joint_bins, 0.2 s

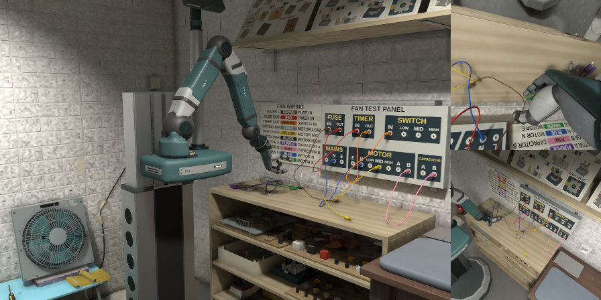R joints -85 26 135 -24 -146, 131 505 150, 41 88 -24, -45 -4 -89, 25, tips 15 19 124, 15 75 125, 6 44 74. Torso joints 660. Base. Camera 1300 -798 457, -77 63 -14, 64 77 -1

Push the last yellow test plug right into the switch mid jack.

127 155 123 102 126 65 128 128 128 128 128 128 128 128 128 128 128 128 128
